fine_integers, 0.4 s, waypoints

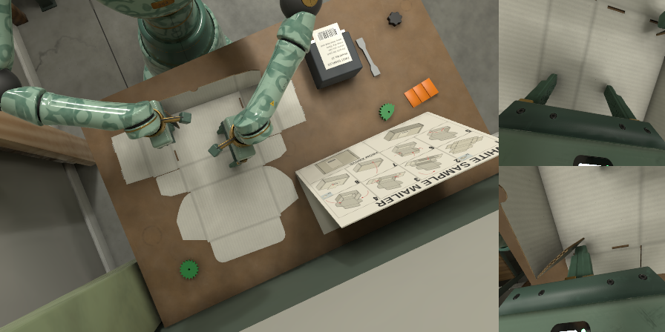R 436 -101 35, -6 15 -99, 100 2 -6, 0. L 539 31 17, 0 -35 -94, -100 -1 0, 89. Base. Camera 696 33 1051, -8 4 -100, 34 94 1
43621,-10083,3488,-20966,-21381,-963,0,53871,3127,1728,20338,-20174,3698,8944,0,0,0

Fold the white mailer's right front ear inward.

40767,-6668,1892,-20365,-20879,282,19,53674,3169,230,20316,-20187,3518,9000,9,7,4
